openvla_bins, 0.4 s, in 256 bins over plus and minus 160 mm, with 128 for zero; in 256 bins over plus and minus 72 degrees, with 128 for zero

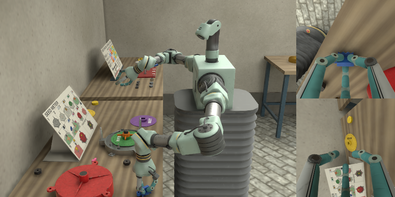R -188 -108 1949, -76 46 46, 34 88 -33, 38, tips 0 -27 147, 23 14 146, -23 13 146. L -14 383 1268, 3 93 36, -46 34 -82, 15, tips 0 14 145, 13 -6 145, -15 -9 147. Base. Camera 844, -3 -93 -37

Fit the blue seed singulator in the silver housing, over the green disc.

128 128 128 128 128 128 67 128 128 128 128 128 128 128 128 128 127 106 122 128 124 126 1 128 128 128 128 127 129 128 129 128 128 128 128
